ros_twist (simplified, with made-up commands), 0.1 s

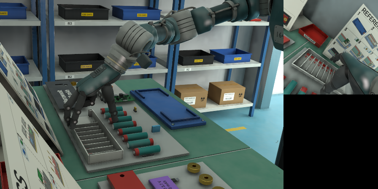R 742 35 58, -1 0 -100, 100 -1 -1, 96, tips 15 -9 124, 23 102 126, 6 103 126, -10 40 66, -21 39 60. Base. Camera 987 770 419, -42 -84 -35, -90 42 7

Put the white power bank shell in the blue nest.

twist: {linear: {x: 0.020, y: 0.000, z: -0.008}, angular: {x: 0.00, y: 0.00, z: 0.00}}
gripper: {position: 0.096}
thumb: {thumb_x: 0.000, thumb_y: 0.000, thumb_z: 0.000}
index: {index_x: 0.000, index_y: 0.000, index_z: 0.000}
middle: {middle_x: 0.000, middle_y: 0.000, middle_z: 0.000}
ring: {ring_x: 0.000, ring_y: 0.000, ring_z: 0.000}
little: {little_x: 0.000, little_y: 0.000, little_z: 0.000}
cmd_vel: {linear: {x: 0.000, y: 0.000}, angular: {z: 0.00}}
